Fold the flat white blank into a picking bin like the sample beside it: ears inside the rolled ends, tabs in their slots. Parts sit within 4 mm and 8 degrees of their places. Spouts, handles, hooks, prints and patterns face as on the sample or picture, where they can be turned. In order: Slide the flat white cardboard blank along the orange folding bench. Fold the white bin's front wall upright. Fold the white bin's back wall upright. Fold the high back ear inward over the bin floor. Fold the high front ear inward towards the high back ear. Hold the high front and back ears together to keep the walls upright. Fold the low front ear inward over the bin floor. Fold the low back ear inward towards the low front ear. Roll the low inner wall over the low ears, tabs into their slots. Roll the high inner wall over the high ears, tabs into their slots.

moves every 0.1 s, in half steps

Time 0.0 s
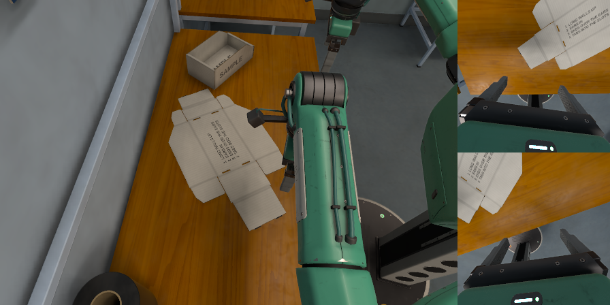C558 R574632416500600500526500597110e634589485 L539637330501600500526500597110e539595239

R502498499 L502498499
B501497504
B504488514
B509476528
B513465541
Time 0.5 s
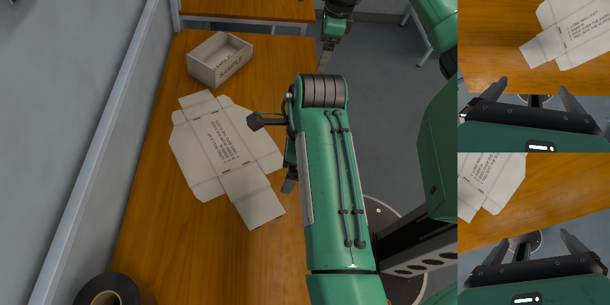C558 R570631416500600500521500598110e626589489 L539637329501600500522500598110e543595239

B517456552
B521449560
B523444566
B523443568
B523443568
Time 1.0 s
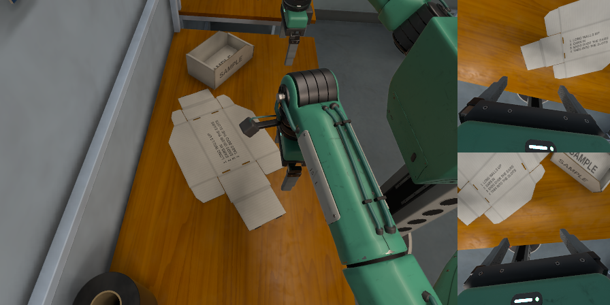C558 R543632423500600499495501600110e585589506 L536637331501600500496500600110e561595243

B522446564
B519452557
B516460549
B512469538
B508480525
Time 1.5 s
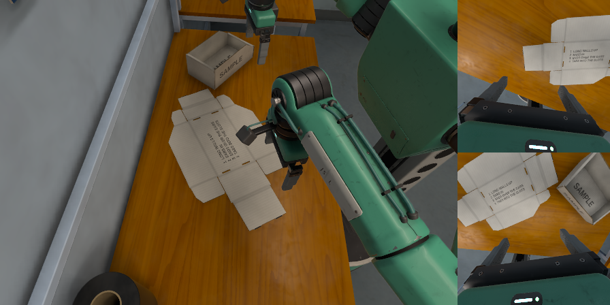C558 R523632423501600499477501597110e545589512 L533637331501600500477500597110e576595250

B503492510
hold
hold
hold
hold
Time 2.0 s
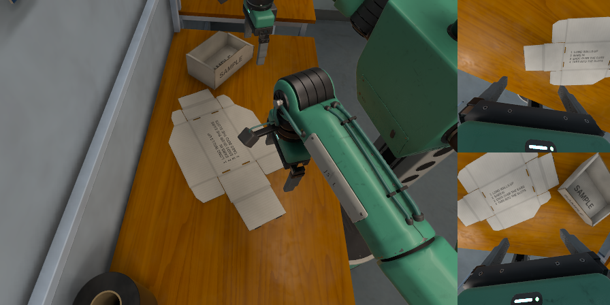C558 R523632422500600500476500597110e542589512 L534637331501600500476500597110e577595251

R508514497500500500492 L483514522506498501488
R518530491500498500480 L468530544510494505471
R522544486500496500500 L455542557513492506500
R524552485500496500487 L449546565516492507482
R528558485500496500500 L447548569519492507500
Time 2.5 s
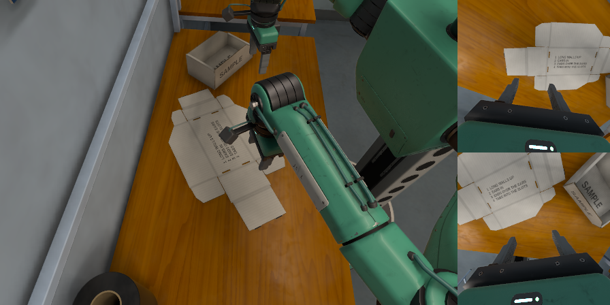C558 R527643420500600500474500596077e540592511 L522647345496599511471488595063e569601257

R530562484500496500486e485514488 L447548569519492507483e461536536
R530562481 L447548569517492508500
R530560481500496500486 L447548569517492508483
R530562484 L447550569517490508500
R530562484498496501488 L446548567517490508483
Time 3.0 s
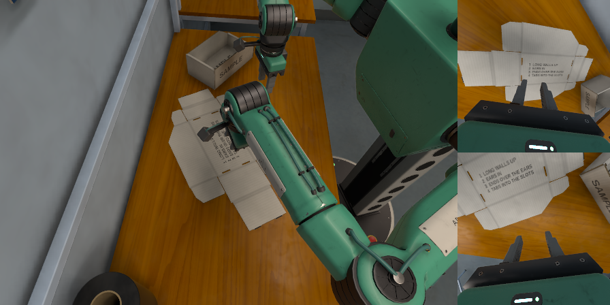C558 R535661415501600500470500596039e535597507 L507661364489596526464472589019e559612268

R529558482498496501500 L447548566517492508500
R527554483500496500493e480518475 L448546568517492508488e477542545
R522544486 L455540559516492507500e477534543
R517532489500498500500 L463532547513494506500
R511518495 L478518526508496505500
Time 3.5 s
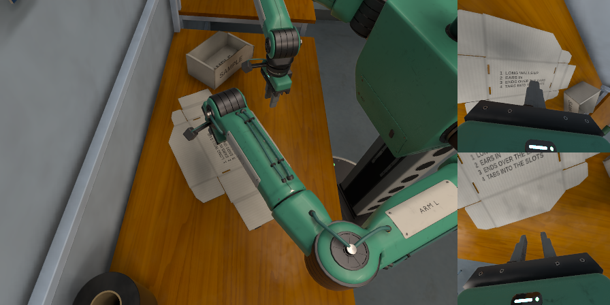C558 R541674411501600500467500595030e530602502 L495673380482591537460459582000e553622280

L495504508
hold
hold
hold
hold
R502498496
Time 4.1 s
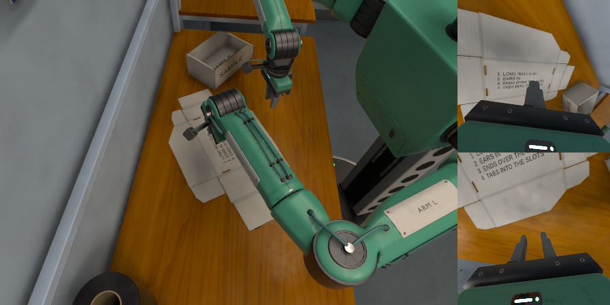C558 R541674411501600500468500595030e530603502 L494673380481591538460458582000e552623280

R502496496 L504496495
R503496498
hold
hold
hold
R505502492 L503520501
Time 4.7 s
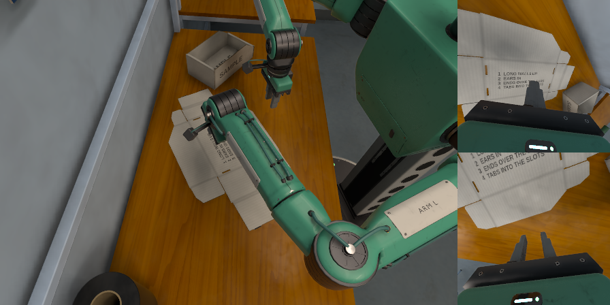C558 R541673411501600500468500595030e530603502 L494672380481591538460458582000e553623280

R506504487 L503546501
R507504481 L502568499
R508506479 L500578500e503542508
R508508476 L503572501e503536508
R510508475 L503558501e501528509
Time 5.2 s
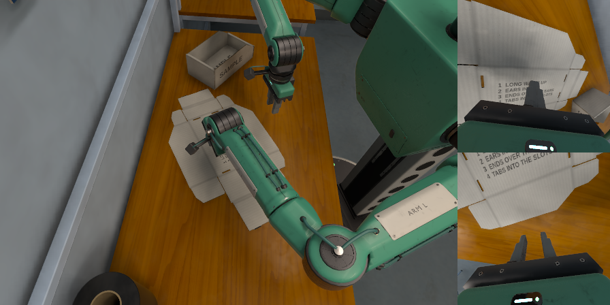C558 R542675406501600500468500595030e526603496 L494690380482591538460458582000e553632281

R512508471 L503540501
R511510469 L504524500
R512510466 L502518499
R512510466 L502518496
R510510468 L508518479
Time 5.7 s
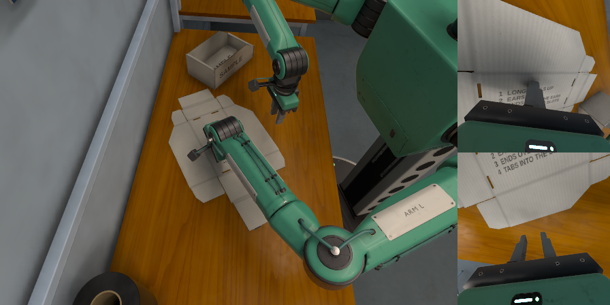C558 R545678399501600500467500595030e520605485 L495697381481590538461457581000e554636282

R509512469 L514518458
R510510468 L518518439
R512510466e487502456 L520518431
R510508468 L522518430
R509508473 L523518431
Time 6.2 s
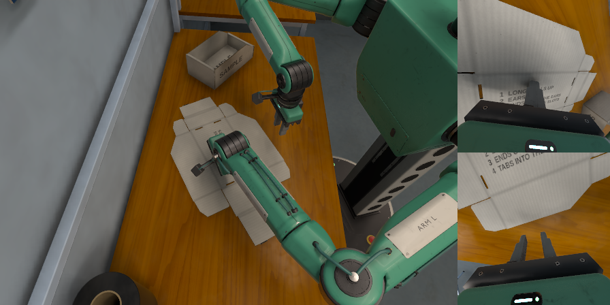C558 R548682390501600500467500595030e516606474 L498697368480590540461456581000e560636270

R508508479 L521518432
R506506480 L521518432e530496457
R506504480 L521518435
R507504484 L519518443
L513518461
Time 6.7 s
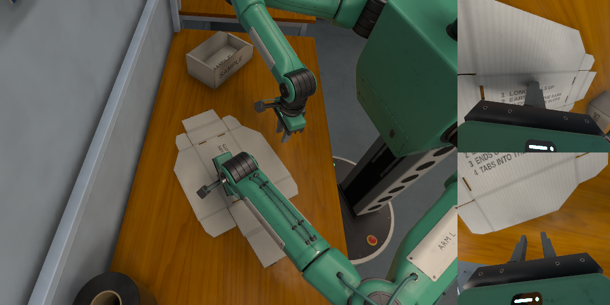C558 R549684384501600500468500595030e514608467 L502697354480589540461455581000e569635259

hold
hold
hold
R498518497501498502500 L504522495
R495536496501496502500 L503526498
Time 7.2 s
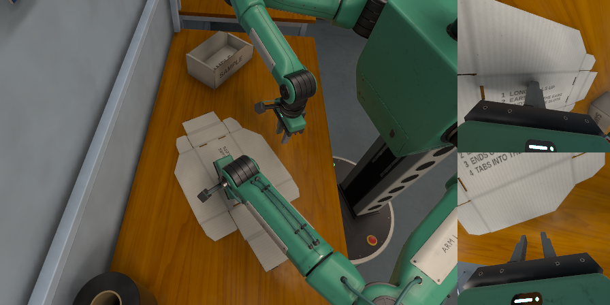C558 R549684384500600500467500595030e514609467 L503697352480590539461456581000e570635258

R496548498500496500500
R496552498
R497540499500498500500
R500522500
R500514500
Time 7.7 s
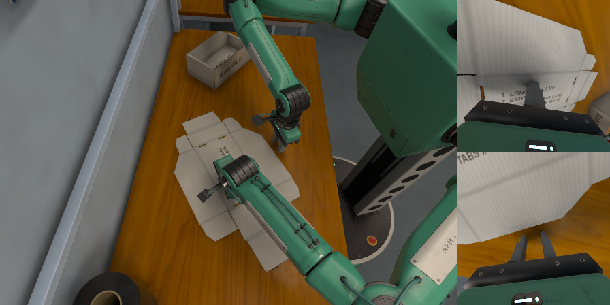C558 R549697384500600500464500593030e514617465 L503697352480590539461456581000e569635258

R500512500e499500498
R500508500
hold
hold
R493502497
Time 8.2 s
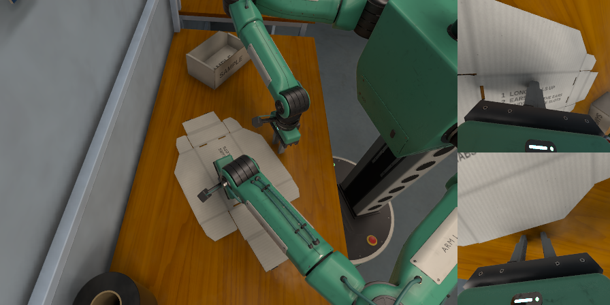C558 R549698384500600500464500593030e514616465 L503697352480590539461456581000e569635258

R487500494
R480500491
R483500492
R490500495
hold
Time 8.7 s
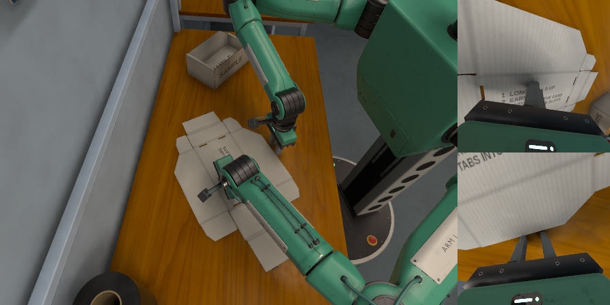C558 R546698383501600500464500593030e514616465 L503697352480590539461456581000e569635258

hold
R492498495494502499500
R492496495488502496500
R492494495482502495500
R493494497481500493500
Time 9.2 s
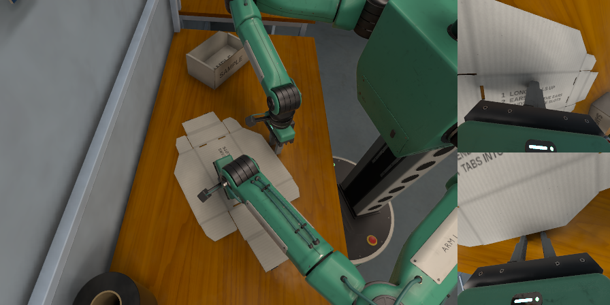C558 R546697382505600493464508593030e515618470 L503697352480590539461457581000e569635258

R491494496486488497500
R490496495492476503500
R492496495496472505500
R498496497497472507500
R496492498497482507500
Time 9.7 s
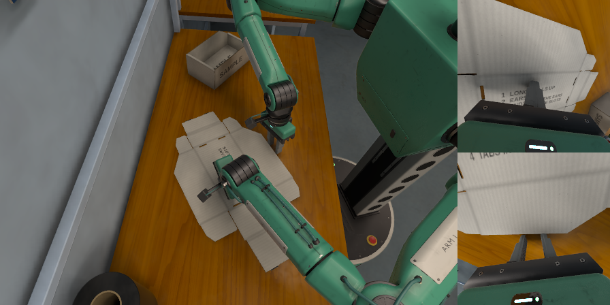C558 R546697383507599488445514582031e516618474 L503697352480590539461457581000e569635258

R494486494
R493476493
R490468492
R487462491e500472500 Le499512506
R484456489498498501495
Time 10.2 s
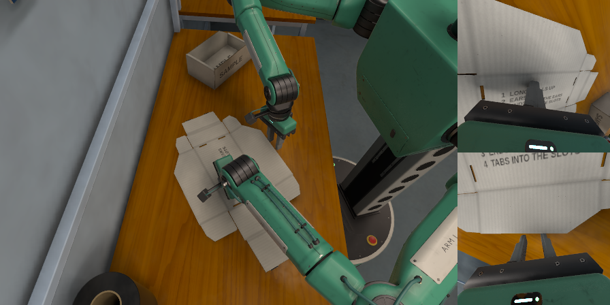C558 R544690382507599488444514582030e516614475 L503697352480590539461457581000e569635258

R476450484
R468450483498500501489
R455456481498504501500
R443464481498506501492
R429478485500510500500
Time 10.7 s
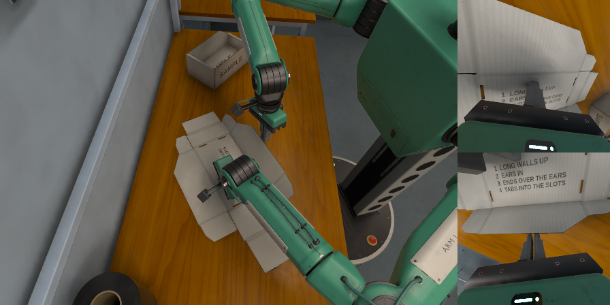C558 R533678378507599488447514583004e516607475 L503697352480590539461457581000e569635258

R423494487500512500495e500496496
R422508497500512500500e500502504
R425514505500510500500e502508506
R426520511
R432522512
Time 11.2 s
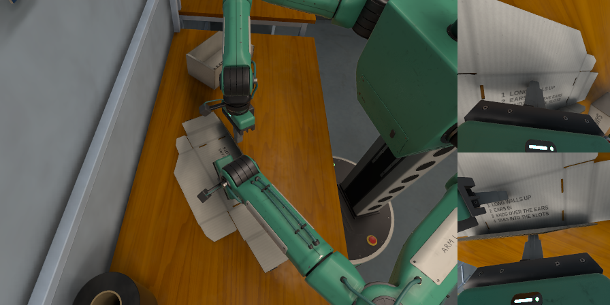C558 R513681379507599488454514588000e517609476 L503697352480590539461457581000e570635258

R446526508
R459528502
R472530496
R480530494
R485532491
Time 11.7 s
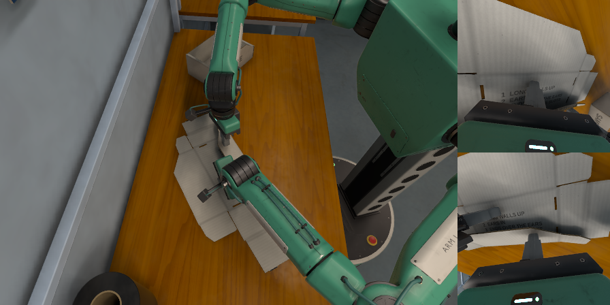C558 R505687379507599488453514587000e516613475 L503697352480590538461457581000e569635258

R486536490
R489538490
R492538491
R493536493
hold
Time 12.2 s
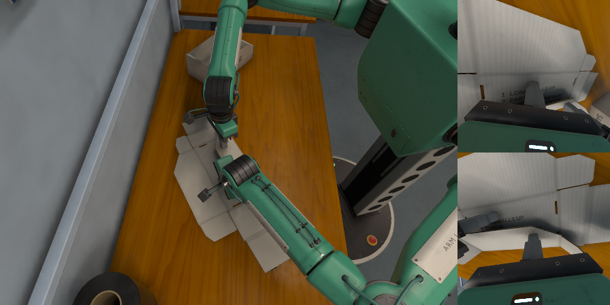C558 R503690378506599488454514588000e516614473 L503697352480590538461457581000e569635258

hold
hold
hold
R498484494496500498500
R495454492492500495500
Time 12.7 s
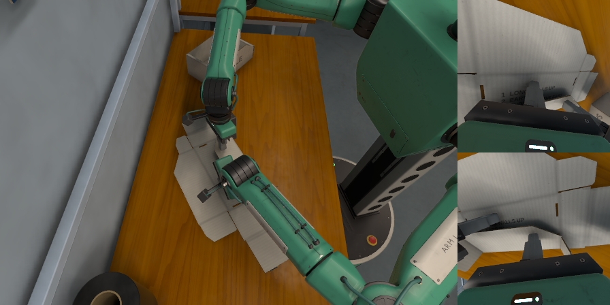C558 R502689378508599487454515587000e516615473 L503697352480590539461457581000e569635258

R489428490491500496500e504468510
R490422492490500495500 L504520500
R493466485483500492500 L504502500498498497500e497492502
R498520478479500489500 L498480497498496497510e492480505
R525552484482500486500 L473466491490498495508
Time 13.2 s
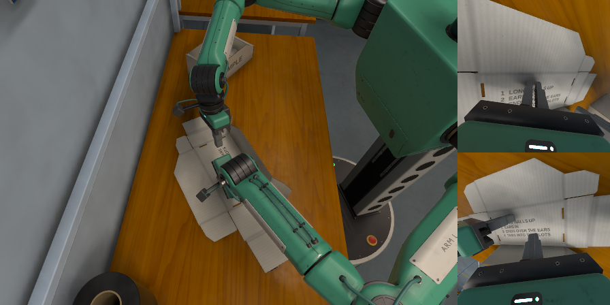C558 R500682373515595473456531584000e517614476 L501695351482591537459459581010e569633258

R557560493483500485500 L446460482481502493509
R568556502487500487500 L428478479474506488500
R561546507491500489500 L414496476471508488515
R536534505 L407506473470510486500
R515526502 L409510472470508486506e441482608
